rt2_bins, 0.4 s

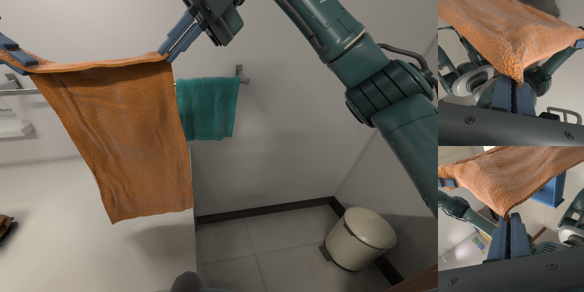R 438 19 1290, -26 74 -63, 6 -63 -77, 3. L 436 231 1281, -24 -73 -64, -3 -65 76, 3. Base. Camera 115 -13 1337, 79 -12 -60, -15 -99 0

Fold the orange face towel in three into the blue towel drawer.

0 128 128 126 128 130 128 255 129 128 126 127 130 128 255 128 128 128
